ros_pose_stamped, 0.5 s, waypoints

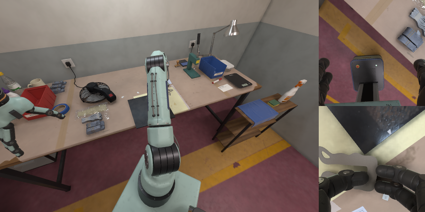R 339 -853 16, -2 0 -100, 100 7 -2, 9, tips 0 -17 159, 15 15 160, -15 15 160. L 565 -97 267, 0 0 -100, 0 -100 0, 152, tips 0 92 177, 15 -91 178, -15 -91 178. Camera 3 -73 705, 28 -61 -74, -91 -41 0
right_pose: {position: {x: 0.3386, y: -0.8534, z: 0.0158}, orientation: {x: -0.682, y: -0.732, z: 0.006, w: 0.005}}
right_gripper: {position: 0.0094}
right_thumb: {thumb_x: 0.0000, thumb_y: -0.0165, thumb_z: 0.1585}
right_index: {index_x: 0.0152, index_y: 0.0154, index_z: 0.1597}
right_middle: {middle_x: -0.0152, middle_y: 0.0154, middle_z: 0.1597}
left_pose: {position: {x: 0.5649, y: -0.0968, z: 0.2673}, orientation: {x: -1.000, y: 0.000, z: 0.000, w: 0.000}}
left_gripper: {position: 0.1523}
left_thumb: {thumb_x: 0.0000, thumb_y: 0.0920, thumb_z: 0.1766}
left_index: {index_x: 0.0152, index_y: -0.0906, index_z: 0.1780}
left_middle: {middle_x: -0.0152, middle_y: -0.0906, middle_z: 0.1780}

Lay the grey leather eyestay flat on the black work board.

right_pose: {position: {x: 0.3655, y: -0.7159, z: 0.1045}, orientation: {x: -0.659, y: -0.704, z: -0.193, w: -0.179}}
right_gripper: {position: 0.0087}
right_thumb: {thumb_x: 0.0000, thumb_y: -0.0165, thumb_z: 0.1587}
right_index: {index_x: 0.0152, index_y: 0.0153, index_z: 0.1595}
right_middle: {middle_x: -0.0152, middle_y: 0.0149, middle_z: 0.1594}
left_pose: {position: {x: 0.5648, y: -0.0968, z: 0.2672}, orientation: {x: -1.000, y: 0.000, z: 0.000, w: 0.000}}
